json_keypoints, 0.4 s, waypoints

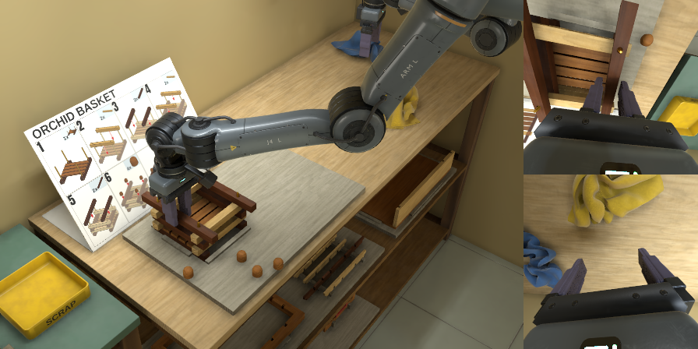R 335 -375 174, 0 0 -100, 0 100 0, 94. L 520 426 103, 0 0 -100, 26 97 0, 30. Base. Camera -20 1189 958, 32 -71 -63, -91 -41 0
{"right": {"points": [335.4, -374.9, 293.6, 335.4, -431.9, 173.6, 335.4, -317.9, 173.6]}, "left": {"points": [519.6, 426.3, 223.5, 526.2, 450.3, 103.5, 513.2, 402.1, 103.5]}, "base": [0.0, 0.0, 0.000]}

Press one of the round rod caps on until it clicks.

{"right": {"points": [335.4, -374.9, 293.7, 335.4, -431.9, 173.7, 335.4, -317.9, 173.7]}, "left": {"points": [516.7, 429.9, 252.0, 522.3, 454.1, 132.0, 511.4, 405.3, 132.0]}, "base": [-0.1, 0.0, 0.000]}
